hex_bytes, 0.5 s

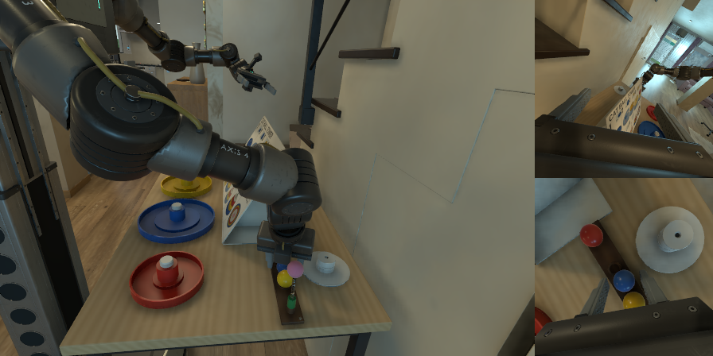R 66 425 491, 7 94 33, 98 0 -22, 54. L -20 97 1058, 44 23 -87, -84 -24 -49, 110. Camera 459, 3 40 92, 100 -6 0

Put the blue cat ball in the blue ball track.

7FA7FC827800800800DFB800800800800800800000
